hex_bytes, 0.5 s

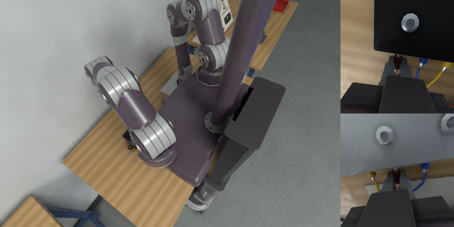R 31 917 684, 0 100 0, 55 0 83, 16. L -192 916 351, 1 100 0, 57 0 82, 16. Base. Camera 968, -6 86 51, 100 6 0

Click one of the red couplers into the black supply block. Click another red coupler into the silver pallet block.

88F80D7F97F0814803FFA8877F9805800800800FFB800800800
